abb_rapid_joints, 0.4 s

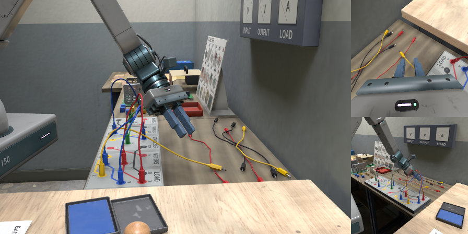R joints -16 30 -3 121 -98 31 -42, 605 9 97, 58 -40 -71, -56 -83 1, 23. Torso joints 535. Base. Camera 695 -800 354, -13 96 -26, 99 14 -1
MoveAbsJ [-15.7,30.5,-2.9,120.8,-97.9,30.6,-42.4], vmax, fine, tool0;
g_MoveTo 22.8;
Set_torso [535.3];
Set_base [0.0,0.0,0.0];

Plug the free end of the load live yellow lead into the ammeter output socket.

MoveAbsJ [-6.4,40.0,0.9,116.3,-136.6,30.3,-22.2], vmax, fine, tool0;
